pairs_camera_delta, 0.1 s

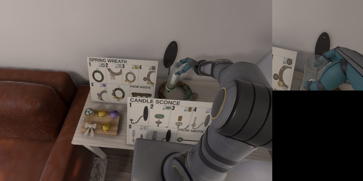R 208 -106 655, -60 32 74, 24 -80 55, 37, tips 13 13 104, 17 63 105, 4 64 106. Base. Camera 776, 0 -58 -82

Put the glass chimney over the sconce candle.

position x=+2 y=+1 z=+2 rotation rx=+0.0 ry=+0.0 rz=+0.0 grip=-15 thumb thumb_x=+1 thumb_y=+14 thumb_z=-2 index index_x=+0 index_y=-8 index_z=-1 middle middle_x=+0 middle_y=-5 middle_z=-1 | base forward=+0 left=+0 turn_left=+0.0
